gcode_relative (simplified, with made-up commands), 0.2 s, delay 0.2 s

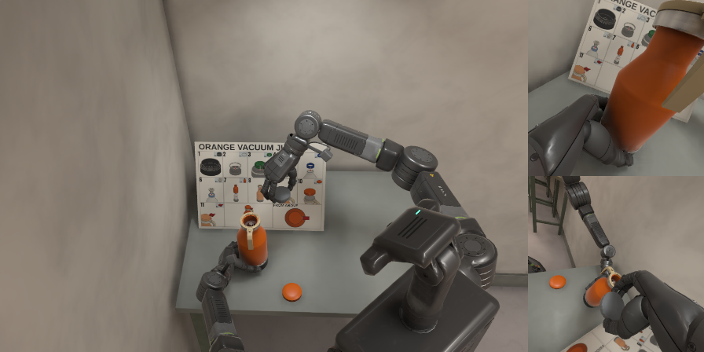R 549 -156 269, -1 1 -100, 8 100 1, 47, tips 15 16 124, 24 78 125, 6 78 125, -10 43 56, -22 42 51. L 568 -40 25, -21 -78 -59, -97 26 1, 85, tips 15 2 125, 23 -98 125, 6 -98 125, -10 -43 56, -22 -42 51. Base. Camera -180 473 1418, 53 -41 -74, -65 -76 -4

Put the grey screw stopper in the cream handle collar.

T1 G91 G1 X7.2 Y34.2 Z-3.4 A0.4 B0.1 C4.6 S32.3
T2 G91 G1 X0.1 Y0.3 Z-0.1 A0.0 B0.0 C0.0 S69.8
